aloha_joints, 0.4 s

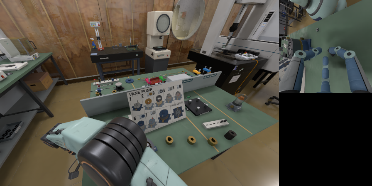R joints -61 44 75 -14 105 -3, 207 354 38, -25 -71 -66, 21 62 -75, 23, tips 0 -19 147, 17 10 147, -17 10 147. Torso joints 158. Base. Camera 68 207 571, 79 -3 -62, -3 -100 0
[-1.068, 0.766, 1.312, -0.250, 1.831, -0.052, 0.16, 0.000, -0.019, 0.147, 0.017, 0.010, 0.147, -0.017, 0.010, 0.147, 0.158, 0.000, 0.000, 0.000]

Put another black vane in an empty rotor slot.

[-1.066, 0.774, 1.316, -0.250, 1.817, -0.051, 0.16, 0.000, -0.019, 0.147, 0.017, 0.009, 0.146, -0.017, 0.009, 0.146, 0.158, 0.000, 0.000, 0.000]
